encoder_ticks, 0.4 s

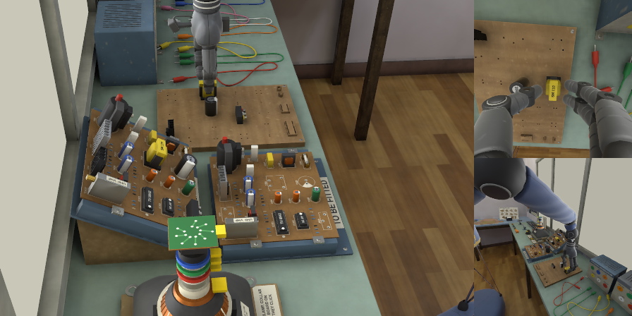R joints 109 31 -126 87 -65 17 -141, 869 -253 826, 0 0 -100, 27 -96 0, 39, tips 0 -31 177, 15 30 178, -15 30 178. Torso joints 603. Base. Camera 623 946 1591, 11 -76 -64, -99 -16 3
3285,2400,615,3040,1309,2241,446,39,0,-31,177,15,30,178,-15,30,178,603,0,0,2048

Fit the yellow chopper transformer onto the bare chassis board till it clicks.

3276,2399,615,3038,1316,2233,447,39,0,-31,176,15,30,178,-15,30,178,603,0,0,2048
